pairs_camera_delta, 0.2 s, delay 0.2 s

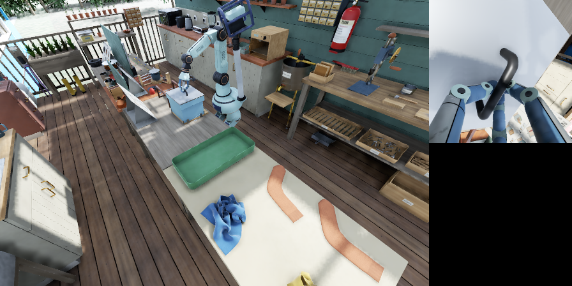R -271 -445 1523, -21 87 44, -79 11 -60, 0, tips 0 -11 145, 4 -1 146, -6 0 145. Base. Camera 984, -5 -71 -70

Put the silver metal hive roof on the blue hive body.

position x=+0 y=+3 z=+5 rotation rx=+0.1 ry=+0.0 rz=-0.1 grip=+26 thumb thumb_x=+0 thumb_y=+21 thumb_z=-13 index index_x=-29 index_y=-14 index_z=-26 middle middle_x=+27 middle_y=-13 middle_z=-23 | base forward=+0 left=+0 turn_left=+0.0
